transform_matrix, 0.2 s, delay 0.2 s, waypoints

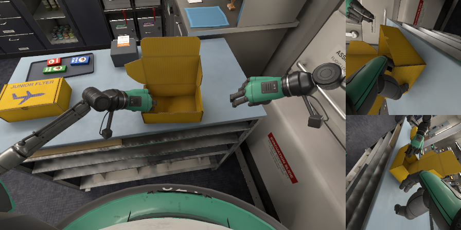R 429 -212 107, 35 10 -93, -4 100 9, 39, tips 15 20 124, 24 74 126, 6 74 125, -10 40 66, -22 39 60. L 452 138 33, 59 5 -80, -5 100 3, 4, tips 14 -37 123, 23 -57 123, 5 -55 123, -10 -43 54, -22 -42 51. Base. Head 4 56. Camera 78 4 558, 54 4 -84, 7 -100 0
right matrix: -0.936 -0.042 0.349 0.429 -0.008 0.995 0.096 -0.212 -0.351 0.087 -0.932 0.107; gripper: 0.039; thumb: 0.015 0.020 0.124; index: 0.024 0.074 0.126; middle: 0.006 0.074 0.125; ring: -0.010 0.040 0.066; little: -0.022 0.039 0.060
left matrix: -0.805 -0.049 0.591 0.452 -0.024 0.998 0.050 0.138 -0.593 0.026 -0.805 0.033; gripper: 0.004; thumb: 0.014 -0.037 0.123; index: 0.023 -0.057 0.123; middle: 0.005 -0.055 0.123; ring: -0.010 -0.043 0.054; little: -0.022 -0.042 0.051
base: 0.000 0.000 0.000
head: 0.067 0.977

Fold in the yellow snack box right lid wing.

right matrix: -0.938 -0.039 0.345 0.431 -0.007 0.996 0.094 -0.211 -0.347 0.086 -0.934 0.106; little: -0.021 0.039 0.060
left matrix: -0.818 -0.046 0.574 0.460 -0.022 0.999 0.050 0.140 -0.575 0.028 -0.818 0.011; gripper: 0.001; thumb: 0.018 -0.062 0.112; index: 0.022 -0.051 0.120; middle: 0.005 -0.047 0.119; ring: -0.010 -0.043 0.056; little: -0.022 -0.042 0.052
